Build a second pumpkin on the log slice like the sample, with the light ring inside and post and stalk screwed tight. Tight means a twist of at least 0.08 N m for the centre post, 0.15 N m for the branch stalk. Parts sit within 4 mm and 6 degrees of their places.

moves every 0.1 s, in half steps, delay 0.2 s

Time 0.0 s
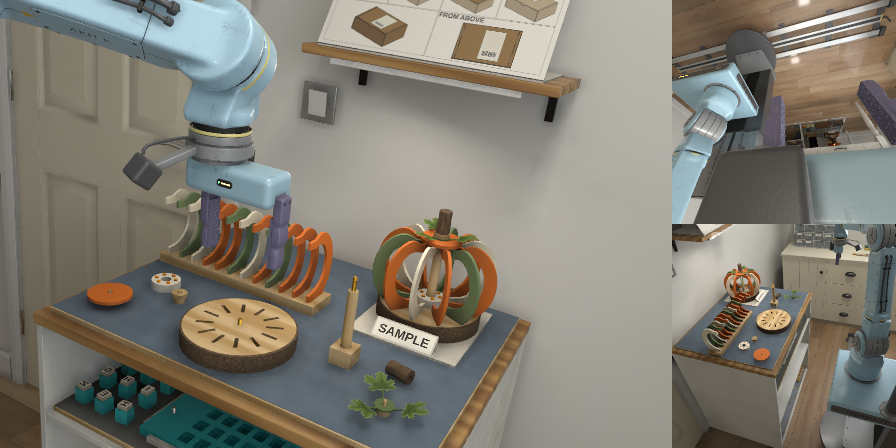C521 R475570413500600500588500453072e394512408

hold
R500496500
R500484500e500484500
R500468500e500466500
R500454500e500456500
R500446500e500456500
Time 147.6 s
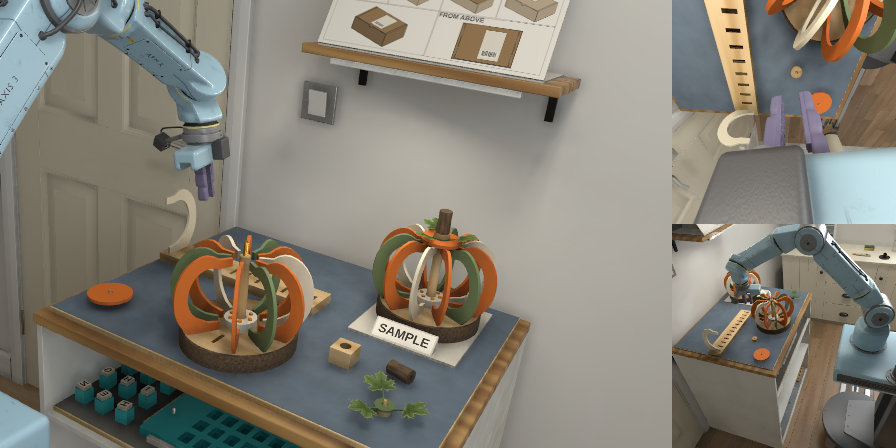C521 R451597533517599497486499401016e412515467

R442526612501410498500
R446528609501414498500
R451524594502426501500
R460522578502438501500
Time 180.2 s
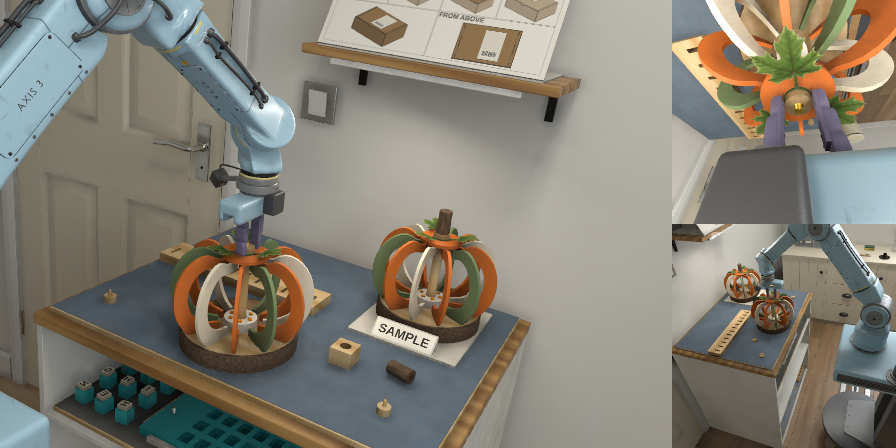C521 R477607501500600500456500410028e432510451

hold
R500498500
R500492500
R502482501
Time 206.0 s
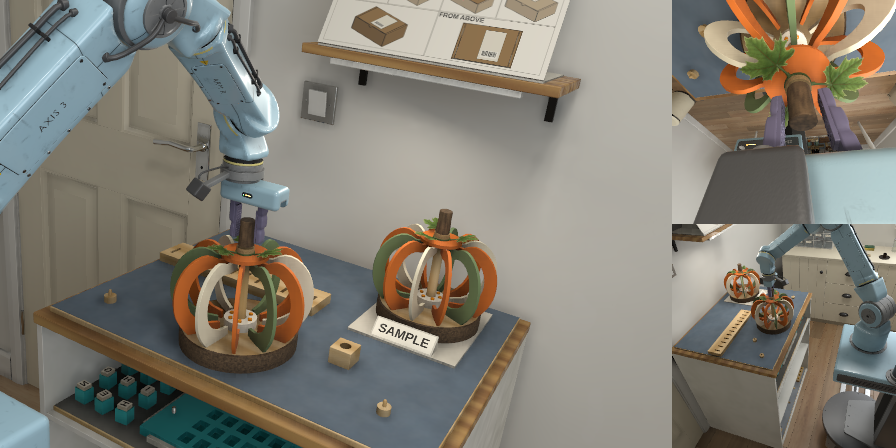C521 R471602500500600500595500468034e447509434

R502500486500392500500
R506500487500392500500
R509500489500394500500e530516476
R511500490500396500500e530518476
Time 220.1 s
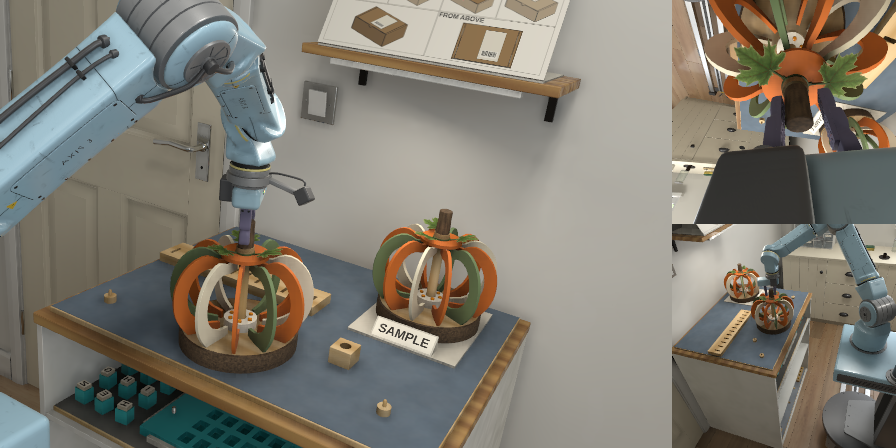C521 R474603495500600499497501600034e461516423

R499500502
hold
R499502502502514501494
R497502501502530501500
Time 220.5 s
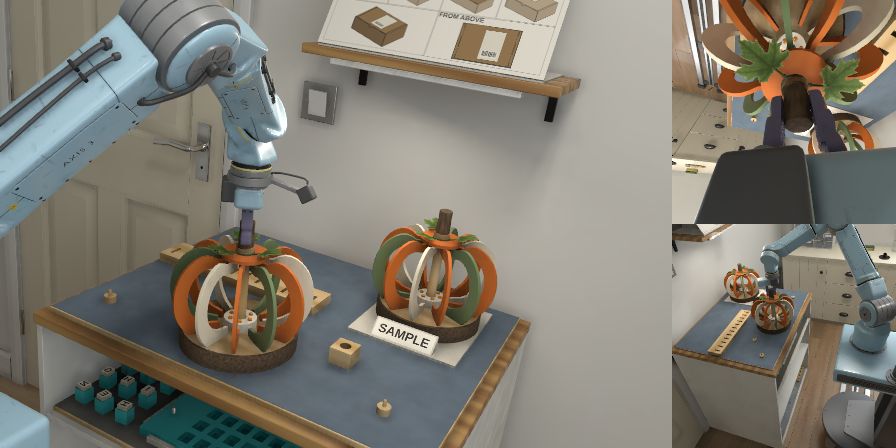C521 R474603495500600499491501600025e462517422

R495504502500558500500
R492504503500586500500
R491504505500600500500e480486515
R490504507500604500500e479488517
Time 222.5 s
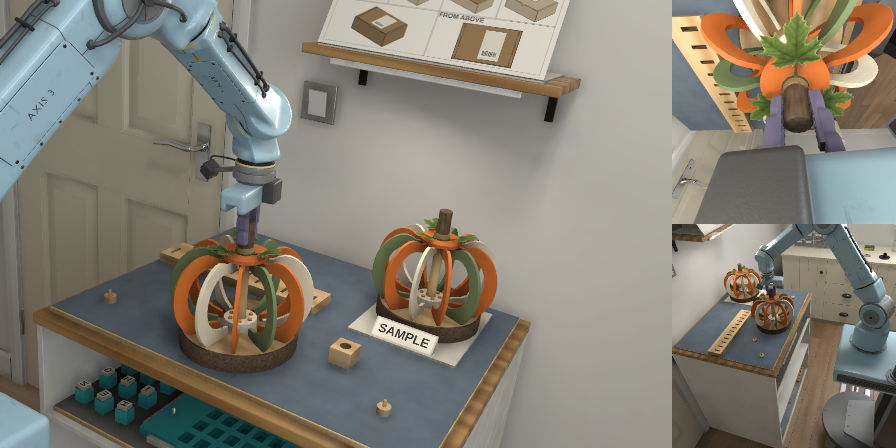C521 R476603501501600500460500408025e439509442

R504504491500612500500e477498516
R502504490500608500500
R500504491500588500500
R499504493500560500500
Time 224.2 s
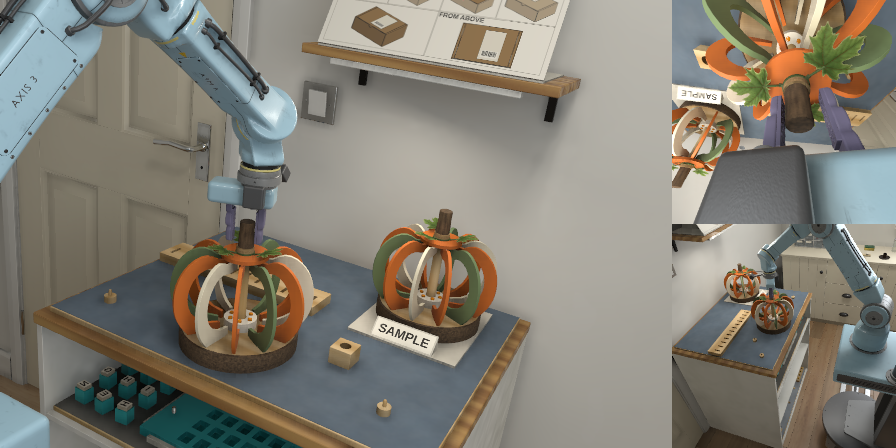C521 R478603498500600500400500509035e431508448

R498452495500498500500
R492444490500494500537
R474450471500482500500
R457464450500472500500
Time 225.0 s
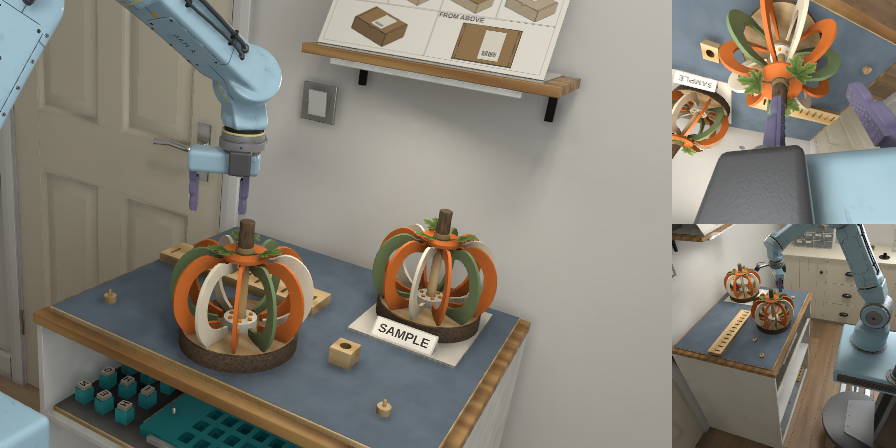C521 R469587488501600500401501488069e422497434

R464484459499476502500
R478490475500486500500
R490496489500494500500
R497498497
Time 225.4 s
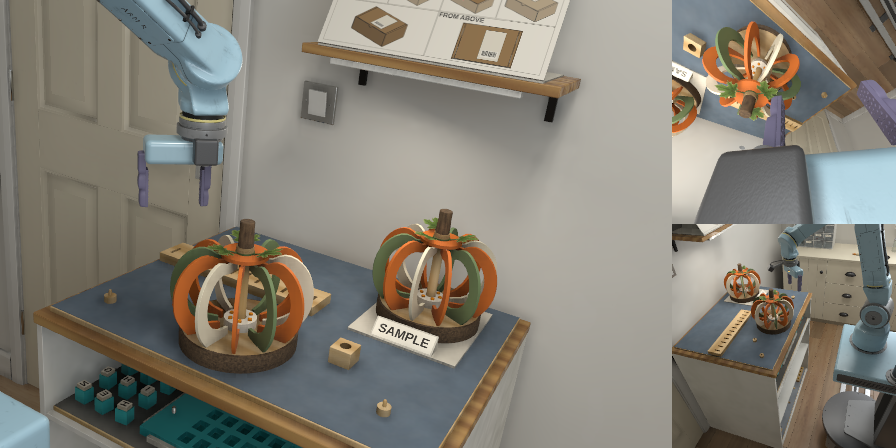C521 R458581474501600500407501463072e412490421

hold
hold
hold
hold
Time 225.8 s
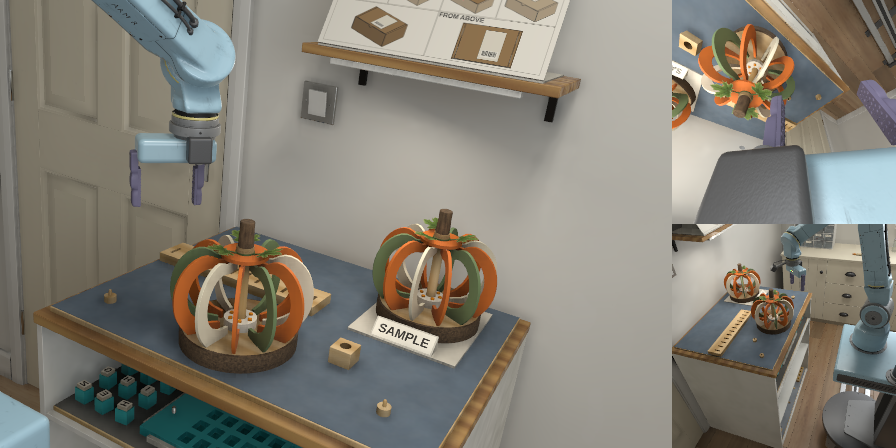C521 R457580473501600500408501461072e410489419

hold
hold
hold
hold
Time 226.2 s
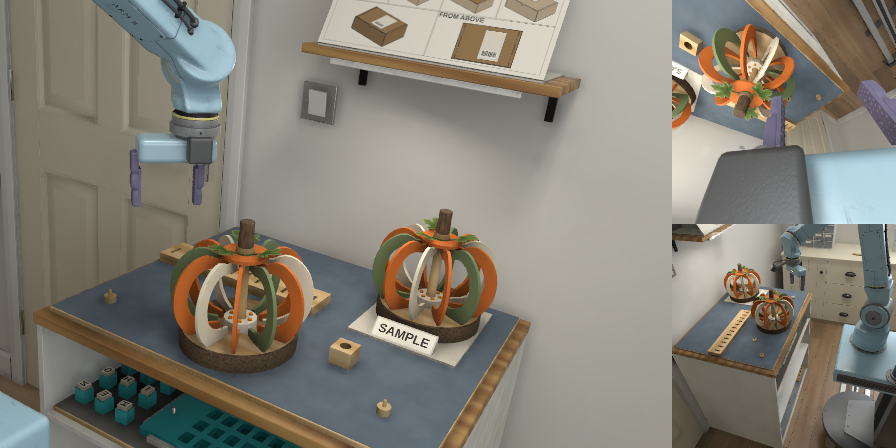C521 R457580473501600500408501461072e410489419

hold
hold
hold
hold
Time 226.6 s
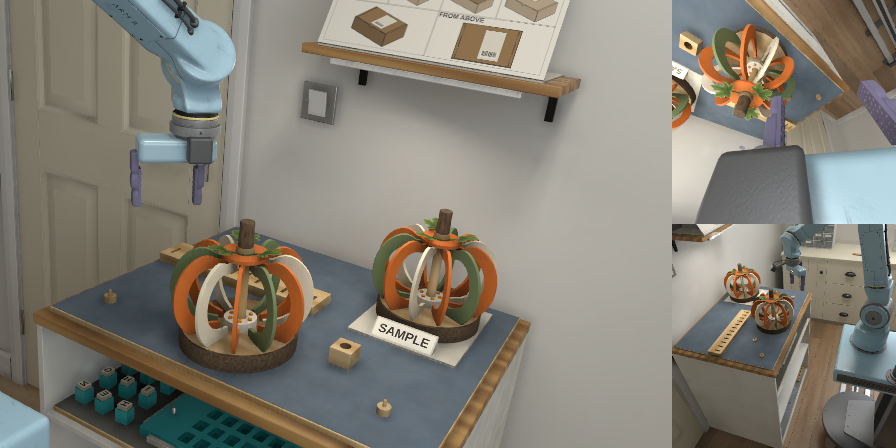C521 R457580473501600500408501461072e410489419

done
